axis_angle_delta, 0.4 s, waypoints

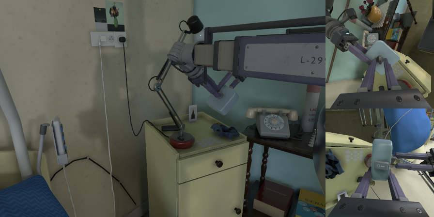R 523 -177 1038, 36 59 -72, 17 72 67, 40. L 506 -117 1060, -18 -75 -63, -43 64 -64, 23. Camera 82 632 1243, 66 -69 -28, -73 -69 -2

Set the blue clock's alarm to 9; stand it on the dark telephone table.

right position: 0.0 0.0 0.0; rotation: 0.99 -0.12 0.08 0.2; gripper: 3.0
left position: -0.2 -1.0 -0.9; rotation: 0.95 -0.31 -0.05 2.8
